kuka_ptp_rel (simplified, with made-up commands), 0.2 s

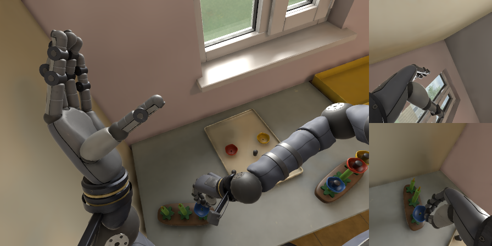R joints 47 14 -92 105 11 -70 85, 398 111 123, -5 21 -98, 95 30 1, 11, tips 14 33 124, 24 59 126, 6 59 125, -10 43 56, -22 42 51. L joints 13 13 6 138 100 -16 28, 401 171 682, 5 -80 60, -71 -45 -55, 96, tips 15 12 123, 21 -106 124, 4 -106 125, -13 -107 122, -28 -104 102. Torso joints 828. Camera 193 171 811, 59 -20 -78, -50 -85 -17

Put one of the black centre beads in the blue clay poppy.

R: PTP_REL {A1 -1.02, A2 -1.55, A3 -0.60, A4 -1.10, A5 -2.68, A6 -0.36, A7 0.77}
R: GRIP(0.0)
L: PTP_REL {A1 0.03, A2 0.03, A3 -0.11, A4 0.00, A5 -0.13, A6 0.08, A7 0.06}
